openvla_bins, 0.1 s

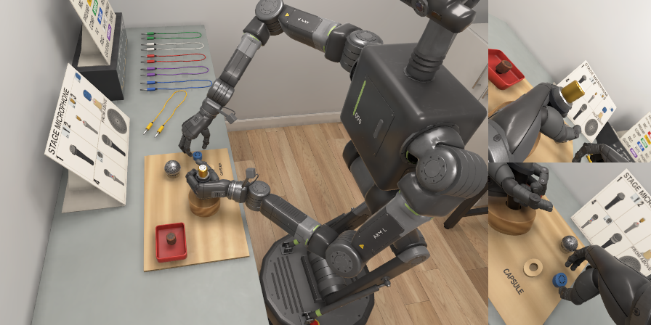R -165 -48 1233, -5 66 75, -84 37 -39, 42, tips 15 19 124, 24 76 126, 6 76 126, -10 40 66, -21 39 59. L -163 16 1079, -65 -63 43, 76 -46 46, 9, tips 15 -16 124, 17 -41 87, 5 -38 71, -10 -34 65, -20 -32 63. Base. Camera 951, 5 -67 -74

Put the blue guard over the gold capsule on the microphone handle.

128 132 133 128 128 128 112 128 128 128 128 128 128 128 128 128 128 128 128 128 128 128 128 128 128 128 128 128 27 128 128 128 128 128 128 128 128 128 128 128 128 128 128 128 128 128 128
